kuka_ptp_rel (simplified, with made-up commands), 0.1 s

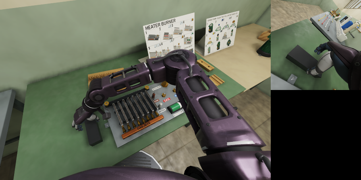R joints 89 -4 -105 103 95 -40 -17, 266 215 73, 0 0 -100, -49 87 0, 61, tips 12 3 105, 20 76 105, 5 77 105, -8 34 56, -18 33 50. Torso joints 641. Base. Camera 125 4 533, 59 4 -81, 6 -100 0

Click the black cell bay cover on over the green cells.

PTP_REL {A1 -0.99, A2 0.11, A3 0.73, A4 -0.34, A5 -0.21, A6 -1.14, A7 -0.59}
GRIP(61.0)
SET_torso({t1 -1.6})
